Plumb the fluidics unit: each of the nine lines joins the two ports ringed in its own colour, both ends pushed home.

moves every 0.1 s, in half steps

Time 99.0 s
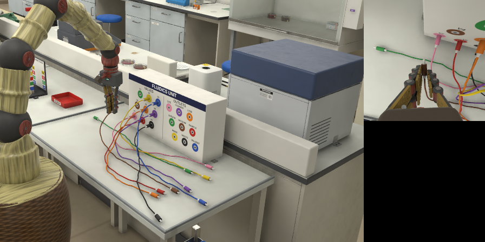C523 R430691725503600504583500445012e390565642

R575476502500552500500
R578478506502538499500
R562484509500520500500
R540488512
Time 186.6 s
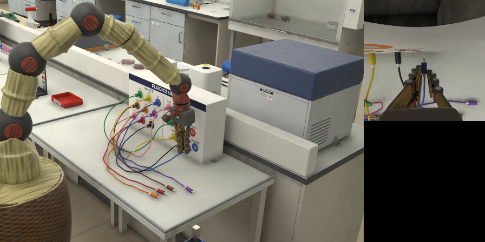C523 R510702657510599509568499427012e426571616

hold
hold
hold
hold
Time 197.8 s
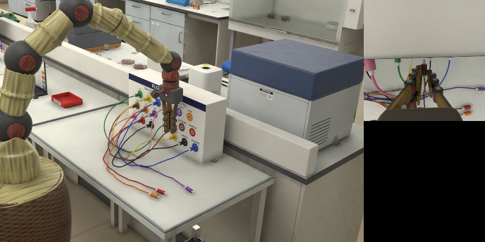C523 R495687671503600503569500428012e416565621

R509494514
R501494502502500499500
hold
R499498498
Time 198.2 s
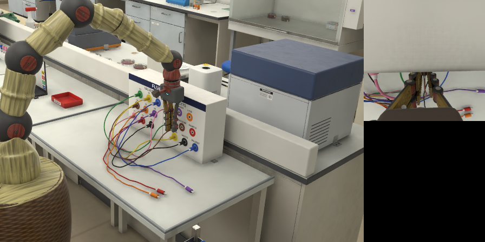C523 R496687673504600504569500428012e417566622

hold
hold
R502498499
R504498501
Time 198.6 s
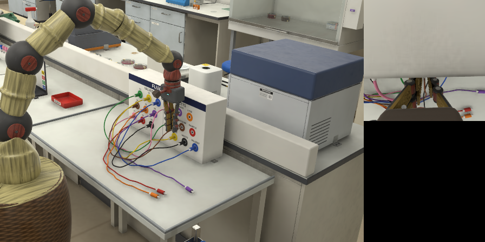C523 R497687674504600504569500428012e417566622

R507498502
R508498504
R506498504
R506498504
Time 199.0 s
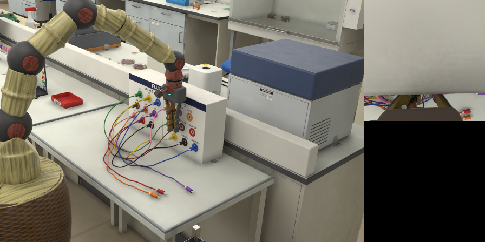C523 R499687675504600503569500428012e418567623

R506498504
R506496504
R504496505
R506496506
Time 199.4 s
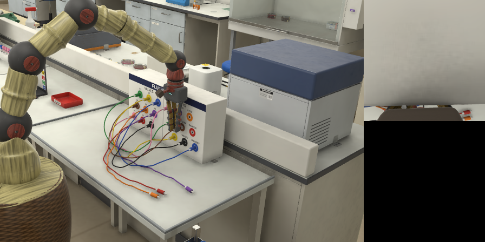C523 R500687676503600503569500428012e420568624

R509496508501500497500
R509496508
R509496508
R511496509
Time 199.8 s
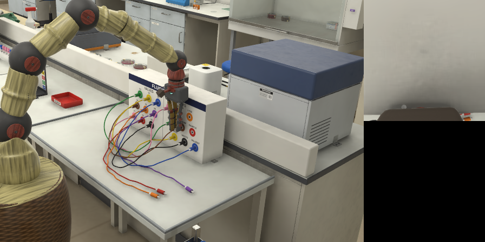C523 R501687677504600503569500428012e420569625

R514496510
R514496510503500497500
R506496504
R502498499501500497500
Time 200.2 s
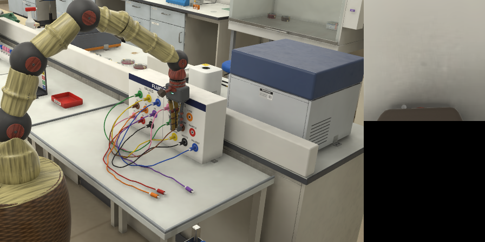C523 R501687677503600503569500428012e421570625

R499498498
R499498496
hold
hold
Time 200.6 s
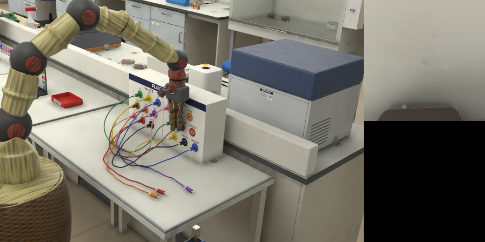C523 R501687677504600504570500428012e421569625

hold
R499498496500500500513
hold
hold
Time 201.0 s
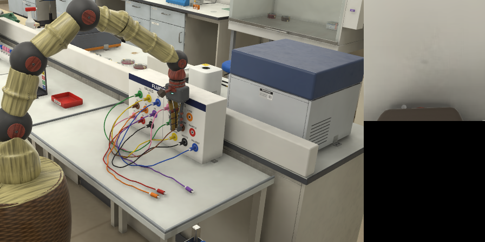C523 R501687677504600504570500428012e421569625

hold
hold
R498496501
hold
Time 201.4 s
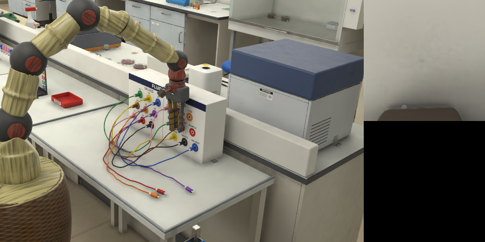C523 R501687677504600504570500428025e421569625

hold
R497488497
R496474493
R496458476500506500500
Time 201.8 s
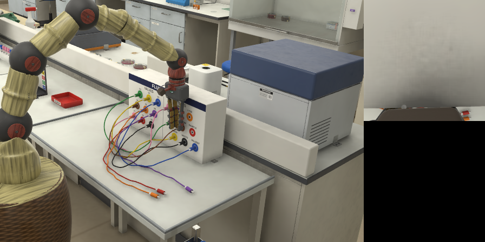C523 R501685677504600504569500428025e420568624

R499444446500516500500
R503452421500532500500
R509480408500550500500
R512510410501564502500
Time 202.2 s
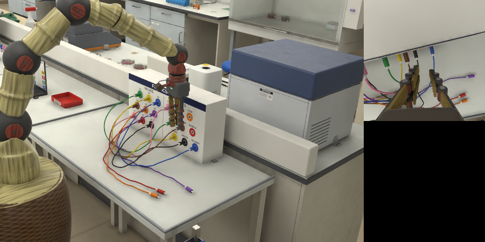C523 R502678661505600503548500412025e415563616

R515526413501568502500
R516530417500568500500
R514530415498568501500
R514528415498568501500
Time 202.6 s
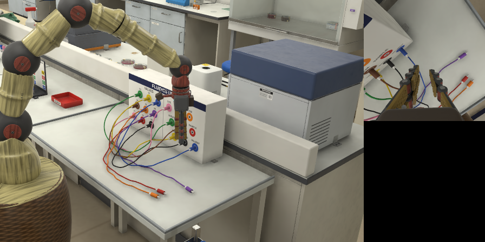C523 R506685644504600501501501400025e418564611

R513528413497568499500
R512530416499568498500
R512530416499568498500
R513532418500568500533
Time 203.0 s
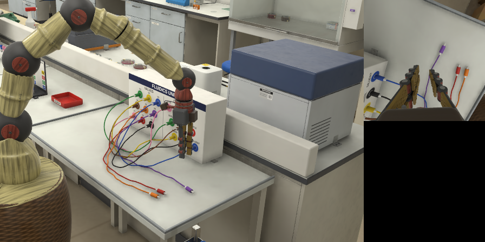C523 R509691628505600499459501409025e421565605

R513536420498568501500
R511548427498560501500
R509566432497548499500
R506568448499530498500
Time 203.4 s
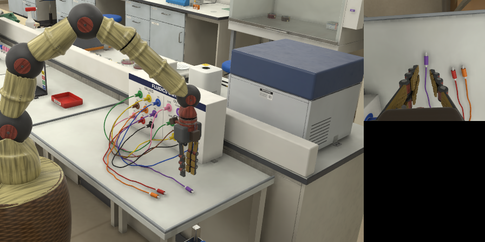C523 R512704611503600496423500436029e428570601

R501552472
R499528492499502498500
hold
R496500501
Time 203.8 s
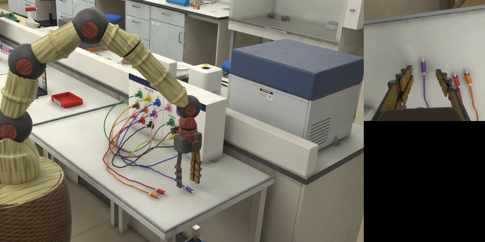C523 R513709609503600496421500438058e431573600

hold
hold
R498498501500500500467
R498500501
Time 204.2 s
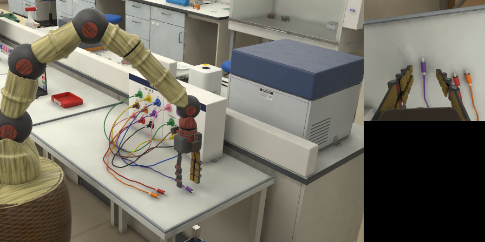C523 R513710609503600496422500438058e431573600

R498502501500498500500
hold
R498500501
R498500501499498498500
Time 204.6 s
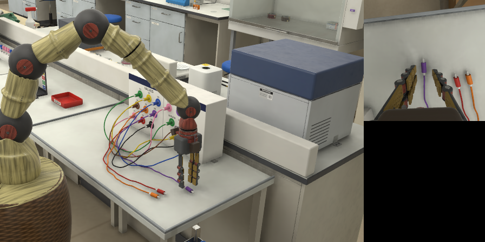C523 R513711609503600496422500437035e432574600

R498502501
R498502501500498500500
R498508501
R498514501
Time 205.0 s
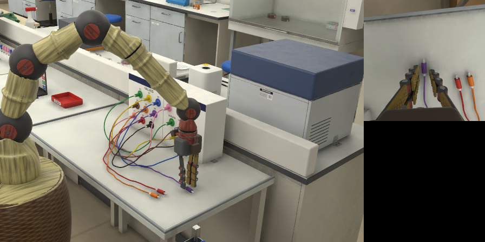C523 R513713610503600496423500436025e433574600

R498516501
R497512499
R497508499
R497506499
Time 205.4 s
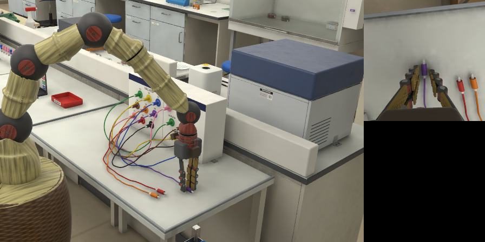C523 R513715610503600496423500436025e434576600

hold
hold
hold
R496502499498500501475
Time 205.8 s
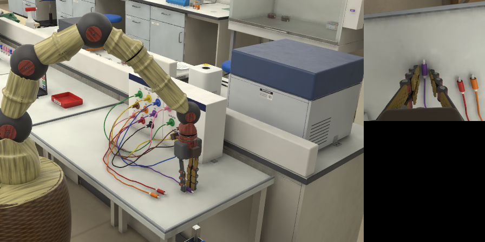C523 R513715610503600497423500436025e434576600

R496504499
hold
hold
hold
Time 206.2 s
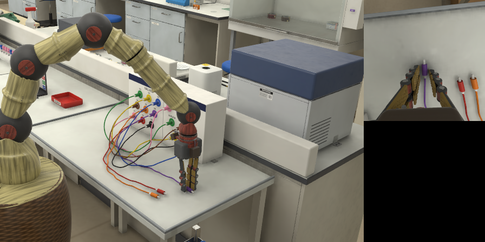C523 R513715610503600497423500436021e434576600

hold
hold
hold
hold
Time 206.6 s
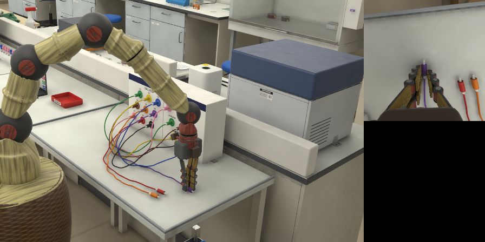C523 R514715610503600496423500436012e434576600

hold
hold
hold
hold
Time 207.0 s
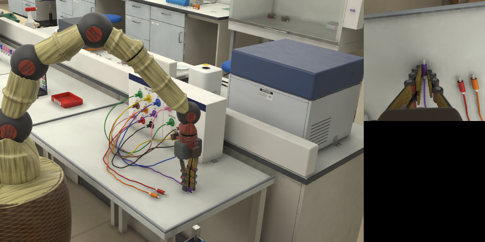C523 R514715610503600496423500436012e434576600

hold
hold
hold
R492488503
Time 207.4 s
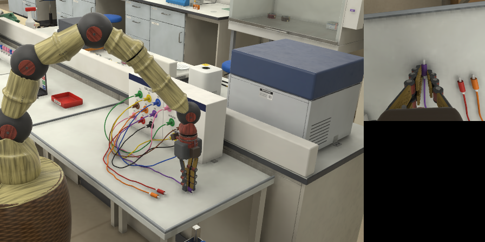C523 R513715610503600496423500436012e434576600

R490470508
R485442526499492498500
R479424545500482500500
R475424563500462500500
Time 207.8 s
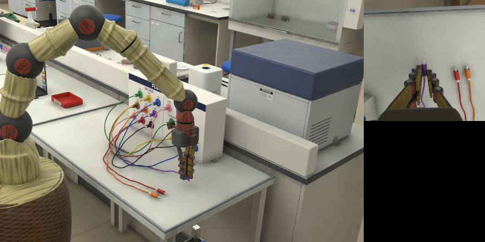C523 R510704616504600496429500430012e428571602

R473434572501444502500
R470448575501434502500
R469452578501432502500
R470454580500432500500
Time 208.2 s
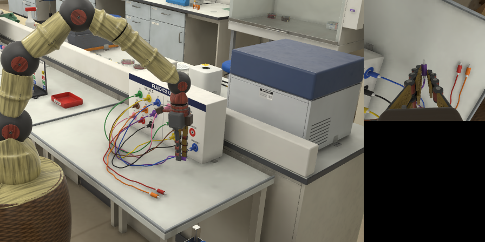C523 R505694632505600498468500405012e420565606

R470454580500432500500
R468456580501430502500
R468456580501430502500
R468456580501432502500
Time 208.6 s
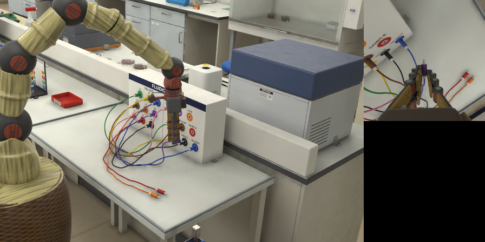C523 R498685648505600500516499401012e414562611

R470454580503432501500
R470456580503432501500
R474456580501434502500
R482456584500448500500
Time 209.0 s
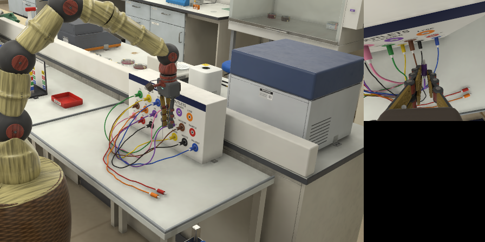C523 R493677665504600502559499420012e410560615

R491460585500464500500
R501472567503482501500
R508484544
R508494518
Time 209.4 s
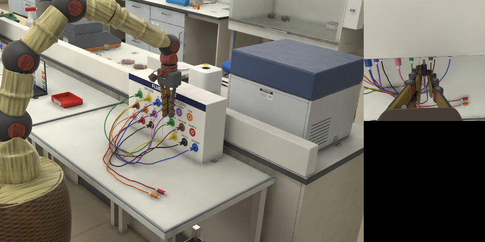C523 R493672677503600503568500427012e411562620

R503496503502500499500
hold
hold
hold
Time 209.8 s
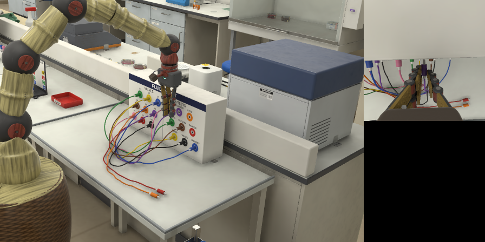C523 R493672677503600504568500427012e411562621

hold
R501498497
hold
hold
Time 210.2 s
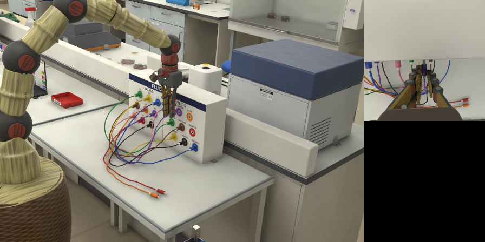C523 R494673677503600504568500427012e411562621

hold
R500496500
R505496503
R508496504
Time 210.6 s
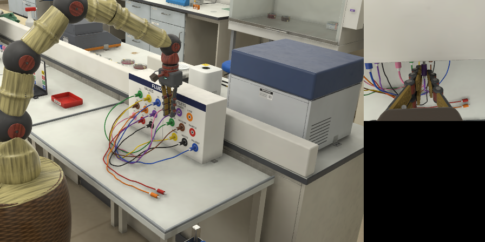C523 R494672678503600504568500427012e412562621

R508496506
R506496506499498498500
R506496504
R506496504
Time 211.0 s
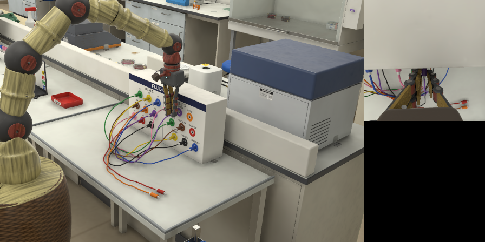C523 R496672679504600503569499428012e413563622

R506496504
R508496506502502499500
R508496506
R510496505
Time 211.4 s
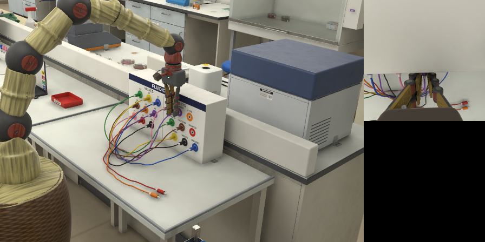C523 R497672680503600503569500427012e414564623

R510494505501500497500
R511494507
R514494510
hold
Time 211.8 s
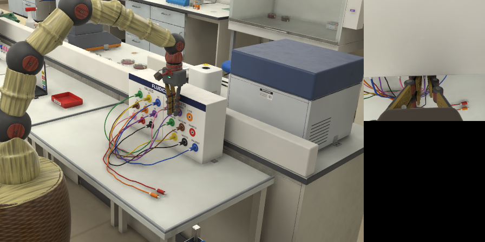C523 R498672681503600503569500428012e416565624

R507496502
R499496498
R498496494
R496496495500500500500
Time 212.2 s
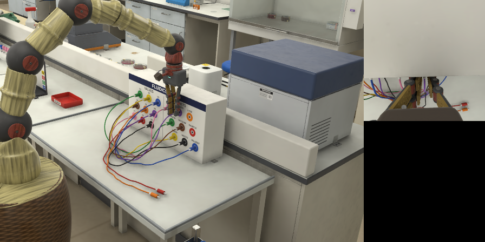C523 R498672681504600504569500428012e415564624

hold
hold
hold
R498496494500500500513
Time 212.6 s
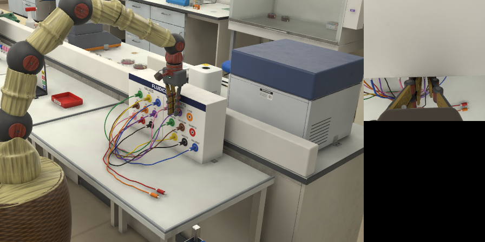C523 R498672681504600504569500428012e415564623

hold
hold
hold
hold
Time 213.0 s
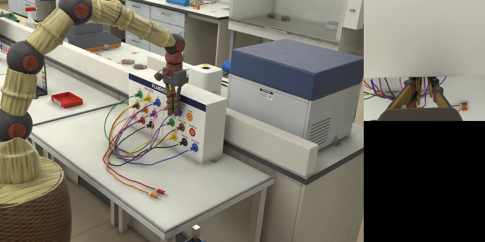C523 R498672681504600504569500428012e415564623

hold
hold
hold
hold
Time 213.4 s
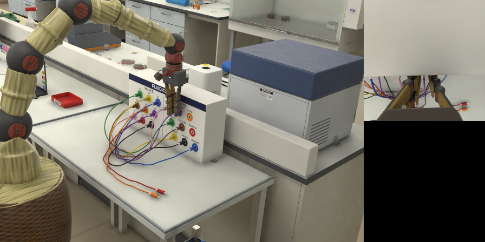C523 R498672681504600504569500428021e415564623

hold
hold
hold
R497490497
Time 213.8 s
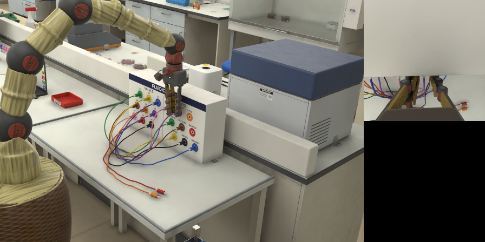C523 R498672681504600503569500428025e415564623

R494478496
R491462480500502500500
R485450456500506500500
R482460426500520500500
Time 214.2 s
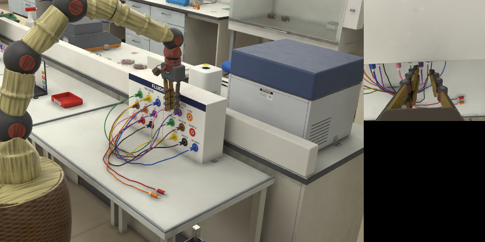C523 R496665675504600503567500426025e411561620

R482492401500538500500
R482528388500552500500
R484548389500560500500
R485552393500564500500
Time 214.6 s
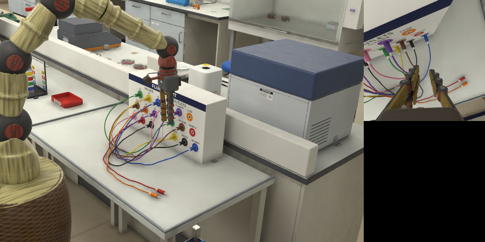C523 R493671653505600502535500406025e405557610

R485554393500564500500
R485554393498564501500
R485552393498562501500
R485552393498562501500
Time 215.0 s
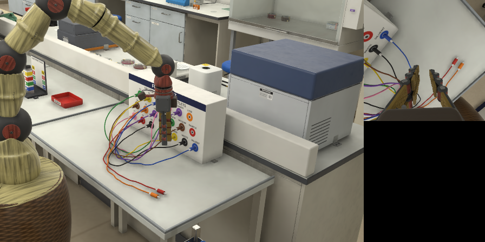C523 R490683632505600500491501400025e404557604

R483552394500564500500
R482558396500562500533
R483564400497560499500
R487572411497550499500
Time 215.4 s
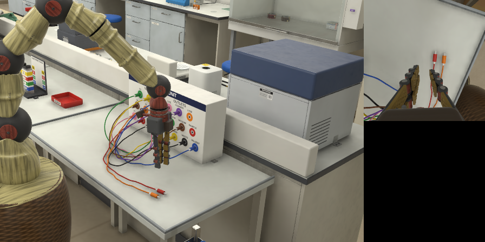C523 R488696611505600498449501414028e406558598

R490576432498534501500
R492568456498516501500
R496550480497506499500
R496526495
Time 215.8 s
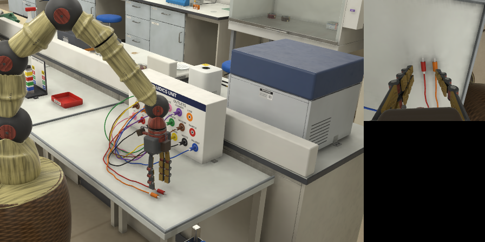C523 R487709603504600497439500421058e413563596

R496510499
hold
hold
hold
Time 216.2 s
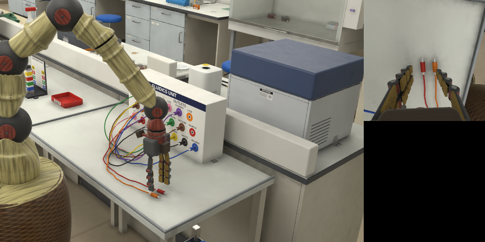C523 R487709603504600497439500420058e413564596

hold
hold
R497494503
hold
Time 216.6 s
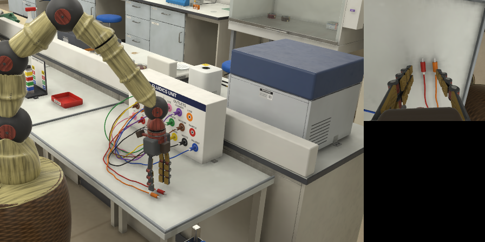C523 R487709603504600497440500420058e413564596

hold
hold
R498498501500498500467
R498500501
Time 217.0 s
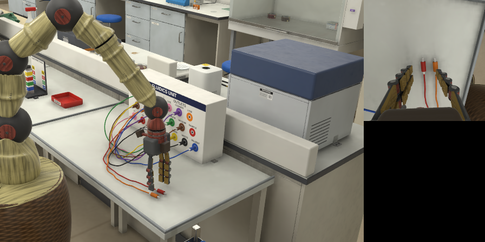C523 R487709603504600497440500420058e413563596

R498502501500498500500
R498502501500498500500
R500502500500496500500
R500502500
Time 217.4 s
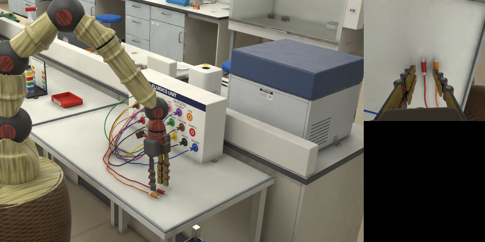C523 R487710603504600497442500419038e414564596

R498502501500498500500
R498502501500498500500
R498508501
R498514501
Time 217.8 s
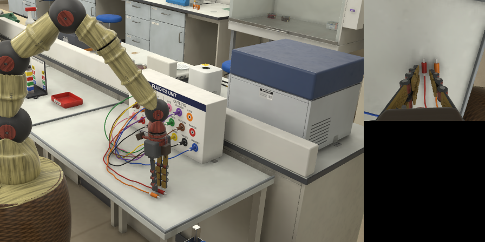C523 R487712603504600497443500418025e415565596

R498516501
R498514501
R497510499
R497506499
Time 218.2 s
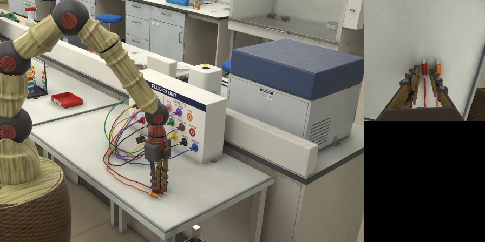C523 R487715603504600497443500418025e417566597

R497502499500500500475
hold
R497504499
hold
